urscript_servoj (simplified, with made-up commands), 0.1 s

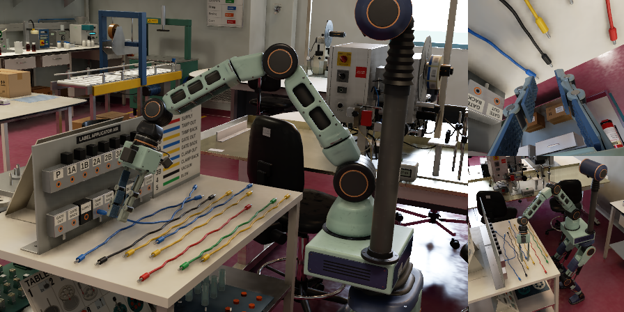R joints -12 31 10 90 23 45 -68, 571 296 128, 14 44 -89, -96 29 -1, 31. Torso joints 318. Base. Camera -333 1477 678, 42 -87 -26, -89 -45 3
servoj([-0.2061, 0.5375, 0.1783, 1.5729, 0.4030, 0.7798, -1.1902])
rq_move(198)
set_torso([0.318])
set_base([0.000, 0.000, 0.0000])

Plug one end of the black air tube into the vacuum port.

servoj([-0.1601, 0.6682, 0.2312, 1.4595, 0.3859, 0.8474, -1.3610])
